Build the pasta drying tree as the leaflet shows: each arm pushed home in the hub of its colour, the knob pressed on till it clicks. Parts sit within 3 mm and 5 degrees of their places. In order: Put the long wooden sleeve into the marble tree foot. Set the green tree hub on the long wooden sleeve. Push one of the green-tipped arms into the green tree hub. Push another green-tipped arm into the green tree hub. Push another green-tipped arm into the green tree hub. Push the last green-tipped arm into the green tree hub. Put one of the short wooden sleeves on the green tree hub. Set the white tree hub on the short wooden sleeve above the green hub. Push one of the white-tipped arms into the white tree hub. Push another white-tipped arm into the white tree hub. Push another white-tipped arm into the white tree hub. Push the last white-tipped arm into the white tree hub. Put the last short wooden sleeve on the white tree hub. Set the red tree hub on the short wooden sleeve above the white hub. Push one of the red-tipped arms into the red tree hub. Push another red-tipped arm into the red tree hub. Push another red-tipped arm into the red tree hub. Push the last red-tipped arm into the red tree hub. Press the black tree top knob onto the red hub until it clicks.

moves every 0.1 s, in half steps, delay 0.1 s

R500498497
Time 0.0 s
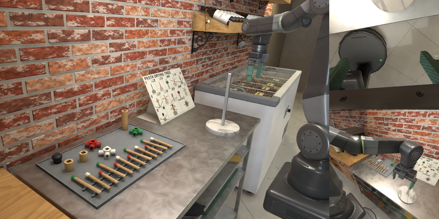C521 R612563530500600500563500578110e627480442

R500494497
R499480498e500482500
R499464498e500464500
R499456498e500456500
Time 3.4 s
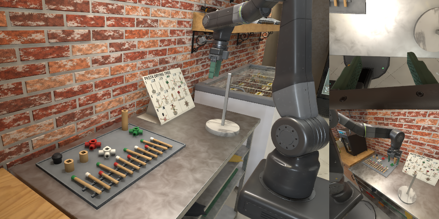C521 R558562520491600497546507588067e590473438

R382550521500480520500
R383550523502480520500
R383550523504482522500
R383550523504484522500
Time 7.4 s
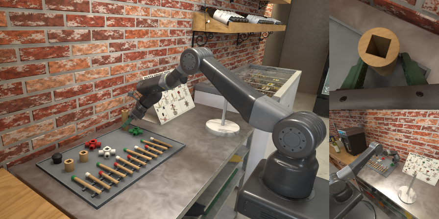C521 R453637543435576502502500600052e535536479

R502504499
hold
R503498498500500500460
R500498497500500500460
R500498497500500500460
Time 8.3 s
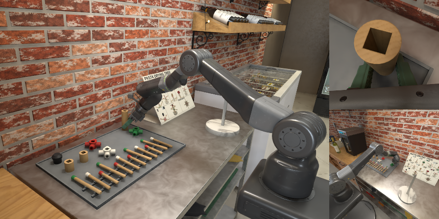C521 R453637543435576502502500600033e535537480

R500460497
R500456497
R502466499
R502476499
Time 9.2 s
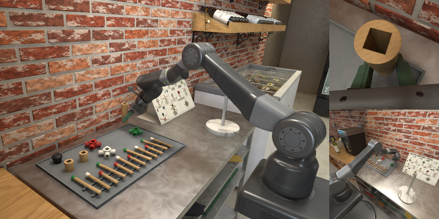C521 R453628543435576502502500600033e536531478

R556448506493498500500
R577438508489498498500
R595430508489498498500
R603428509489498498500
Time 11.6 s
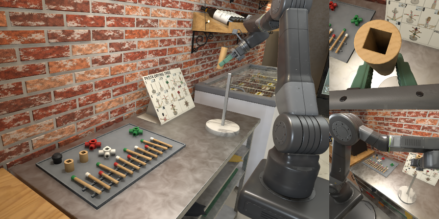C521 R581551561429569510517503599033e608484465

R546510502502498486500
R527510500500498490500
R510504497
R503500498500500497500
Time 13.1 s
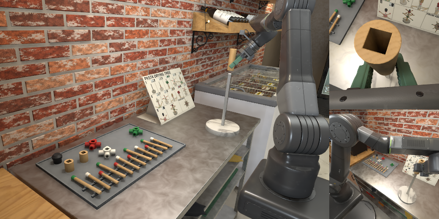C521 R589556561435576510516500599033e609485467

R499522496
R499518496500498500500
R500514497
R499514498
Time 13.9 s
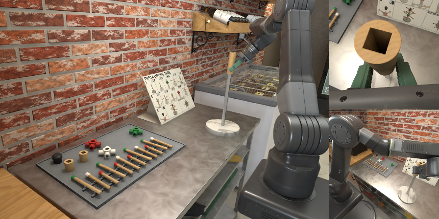C521 R589559561435575510515499599033e610485468

hold
R495510496499496498500
hold
hold
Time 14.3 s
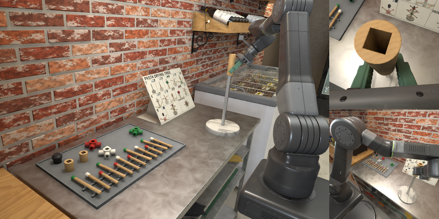C521 R590561561435576507511500599033e610487469

R498514497
R499536496
R500564497
R498582497
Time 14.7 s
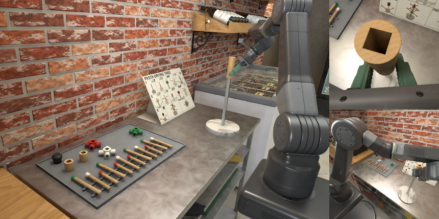C521 R590566561435576507511500599033e610487470

R498592497
R498594497
R498594497
R498596497500500500500
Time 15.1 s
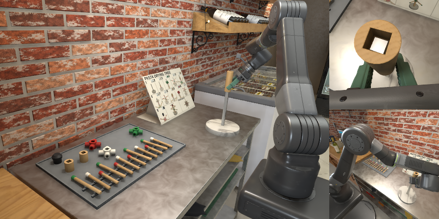C521 R590586561435576507511500599033e610492477

R498596497
R498594497
R498594497
R498596497
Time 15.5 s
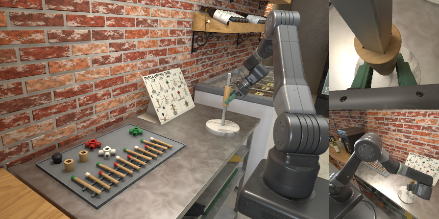C521 R590606561435576507511500599033e611500485

R498596497
R498592497
R498578497
R498560497
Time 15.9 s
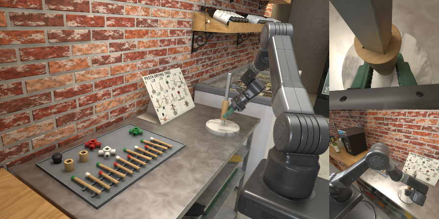C521 R590628561435576507511500599033e612513496

R498538497
R498522497
R498510497
hold
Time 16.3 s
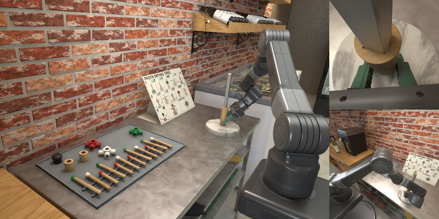C521 R590634561435576508511500599033e612516498

hold
R498502497500500500519
hold
hold
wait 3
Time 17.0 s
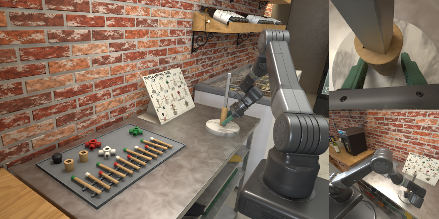C521 R589634561435576507511500599052e612517499

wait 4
R502498499
hold
hold
hold
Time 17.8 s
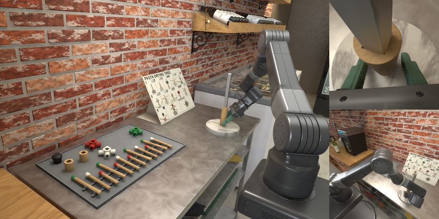C521 R589634561435576507511500599052e612517499

R512484496
R525470494
R530468493497506500500
R527476493494514499500
R525484487489532498500
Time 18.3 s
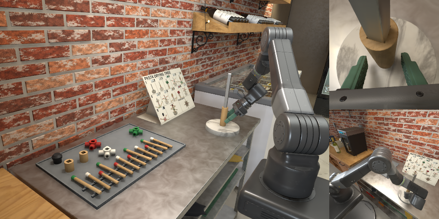C521 R594629560435576508514501599052e615513496

R524490478480550497500
R520492466474560499500
R510494456471560501484
R488496447468556501500
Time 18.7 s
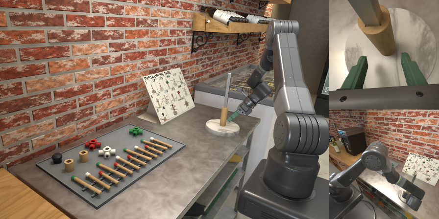C521 R598627556440578518544513589052e616507491

R462498441468548501500
R428498441473530500500
R401498446479510498500
R384498456485494496500
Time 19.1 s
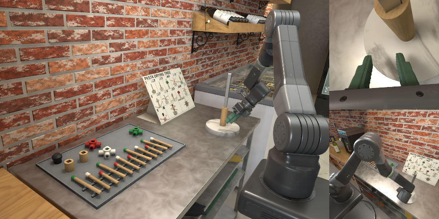C521 R591627545447582520571530564036e609499484

R377500466491482494500
R372498474497476492500
R372498477501472492500
R371498480505472494500
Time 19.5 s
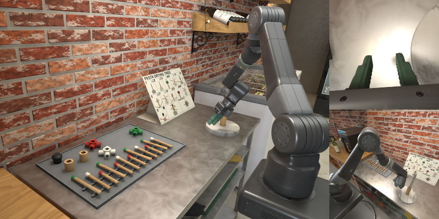C521 R565627537449586508566532568036e592497482

R374498483508472494500
R374498483508472494500
R374498483511474495500
R374498483512476496500
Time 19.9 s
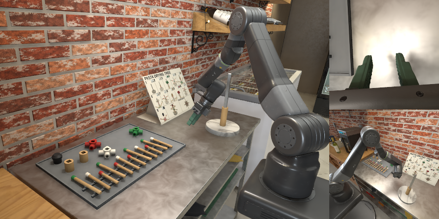C521 R534627533454589502550525583036e571500477

R372498484515476497500
R372498484515476497500
R373498486516478498500
R379500487517480500500
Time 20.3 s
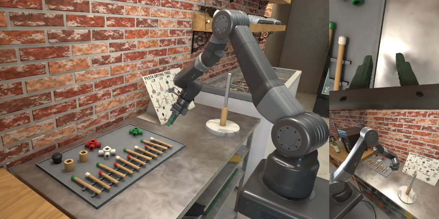C521 R510627530456590502536516592036e559503473

R386502486516482501500
R404504491516486501500
R425506492513490501500
R453506492508494501500
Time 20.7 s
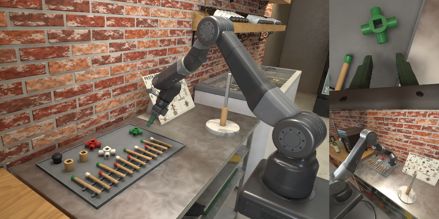C521 R485628528456589507524504597036e546509468

R473504497506496501500
R489502498
hold
hold
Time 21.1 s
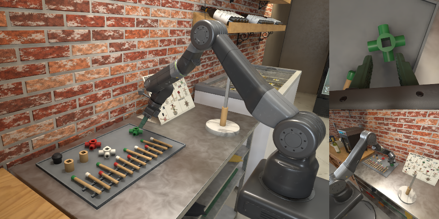C521 R478629527456589509520500598036e542511467

hold
hold
R501498504500492500500
R497498510500486500500
R497498510500486500500
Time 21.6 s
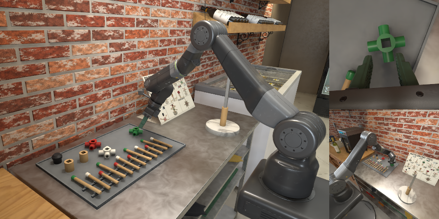C521 R478629528455589507516500599036e542512467

R497498507500490500500
hold
R502500499500498500500
hold
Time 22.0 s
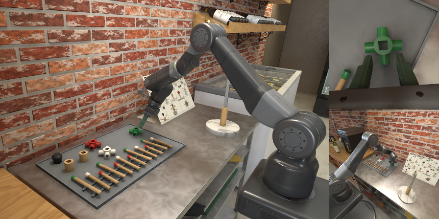C521 R477629530455589505511500599036e542514469

R502498499
R500500500
R502510499
R500524497
R500536497
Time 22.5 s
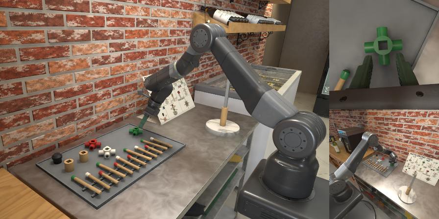C521 R477631530455589504510500599036e542514470

R500540497
R502536499
R502528499
R502514499
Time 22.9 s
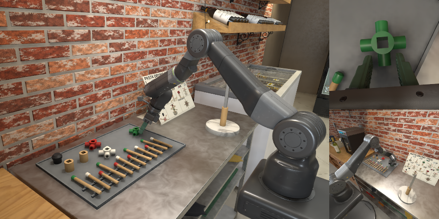C521 R477639530455589504510500599036e539520472

hold
hold
R502498499500500500464
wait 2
R500498497
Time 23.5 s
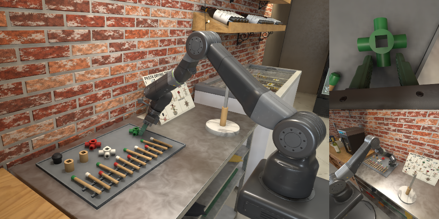C521 R477641530455589504510500599036e539521473

hold
hold
R502496499
R502484499
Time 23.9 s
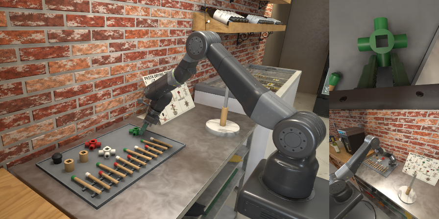C521 R477641530455589504510500599020e539521473

R502470499
R500460497
R500458497
R502466499
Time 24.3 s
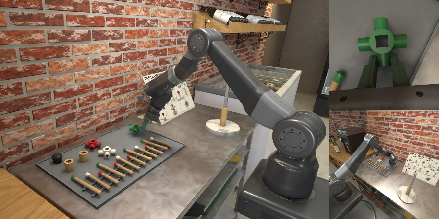C521 R477636530455589504510500599020e540517471

R502478499
hold
R499494498
hold
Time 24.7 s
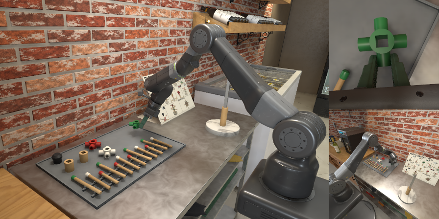C521 R477631530455589504510500599020e542515470

hold
R516484501
R531468505496502501500
R554448510493504500500
R572434514491506501500
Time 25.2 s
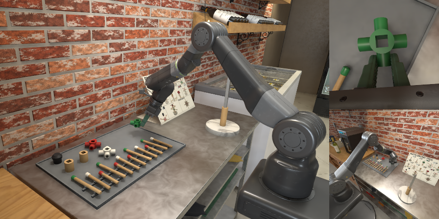C521 R480628530455589504511501599020e544512470

R589424517491508501500
R597424518491508501500
R599424520493510500500
R600426522494510502500
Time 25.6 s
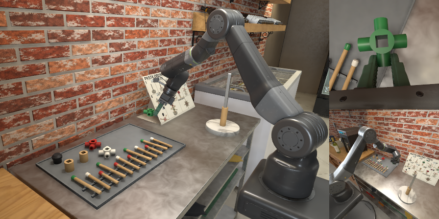C521 R498613534454589501516508598020e557501469

R600426522495510504500
R600426522495512504500
R600426522498512504500
R600426522499512506500
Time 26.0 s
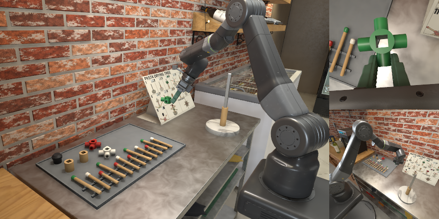C521 R519597539452588501524512596020e572491466

R600426522501512504500
R601426523502514503500
R601426523504514505500
R600426522506514505500
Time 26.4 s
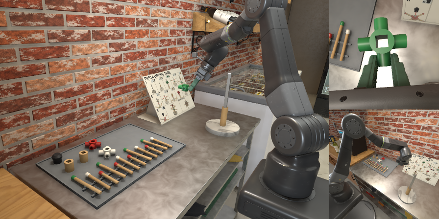C521 R541582545449586506533513594020e586484461

R601426523508514504500
R602426522508514504500
R604430524508512501500
R604434524510512500500
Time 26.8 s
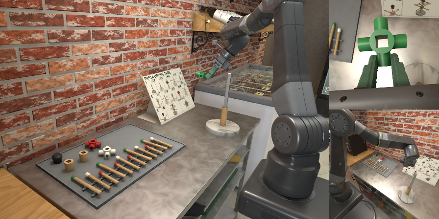C521 R563566550447583516542510590020e596479455

R605444522508512497500
R601456520504510492500
R587478518502506486500
R568496512498504484500
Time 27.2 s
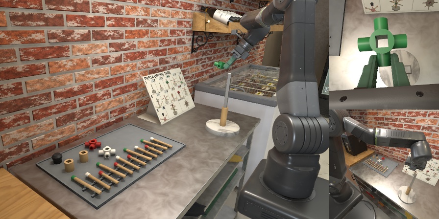C521 R585554555451584524549504587020e604477452

R545506507497502485500
R527508503496500488500
R512504499
hold
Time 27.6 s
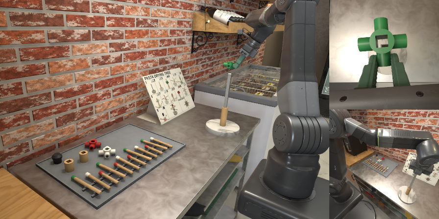C521 R596555558460589523551500586020e605478455

hold
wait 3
R498500497
hold
hold
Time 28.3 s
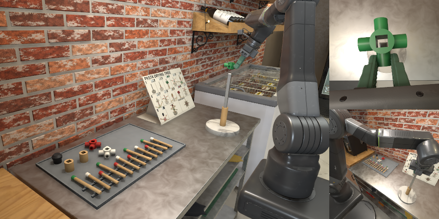C521 R596555558461589523551500586020e605478455

hold
R500510497
R500522497
R500528497
R500526497
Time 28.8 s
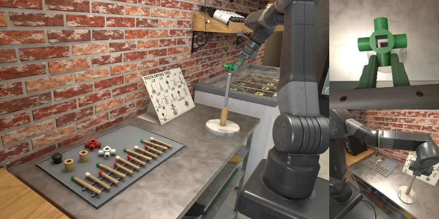C521 R596557558460589523551500586020e605478456

R500526497
R500528497
R498546497499500498500
R499574498
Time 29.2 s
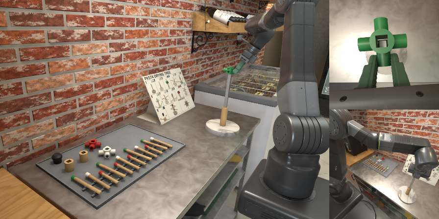C521 R597564558460588524551500586020e606480458

R499580498
R498586497
R498590497
R498592497
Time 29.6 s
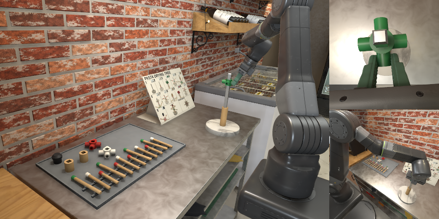C521 R597579558461589523550500586020e605483463

R499592498
R499590498
R499574498
R498556497
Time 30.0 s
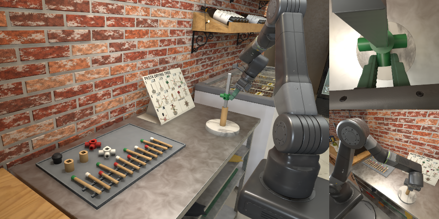C521 R597599558461589523550500586020e606489473

R498536497
R499520498
R499508498
hold
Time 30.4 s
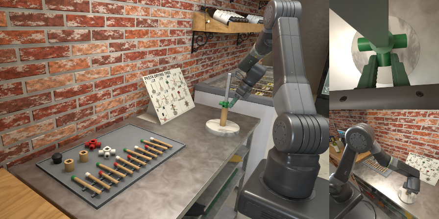C521 R597609558461589523551500586020e606492477

hold
R499500498500500500516
hold
hold
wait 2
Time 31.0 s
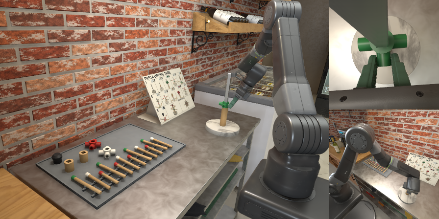C521 R597609558461589523551500586033e606492477

hold
hold
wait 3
R507482493
R513466488
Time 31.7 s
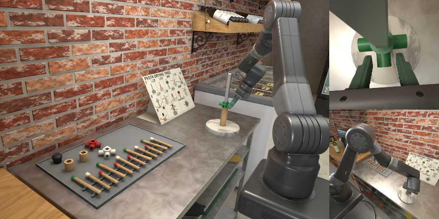C521 R597608558461589523551500586036e606492476

R515458484502502499500
R510460480500506497500
R495460466495512494500
R474466450490518493500
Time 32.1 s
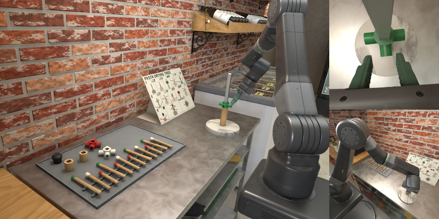C521 R599600554463590524553500585036e606488471

R442484433480514492500
R418506424468508494492
R402524426463500493500
R396532428463494490500
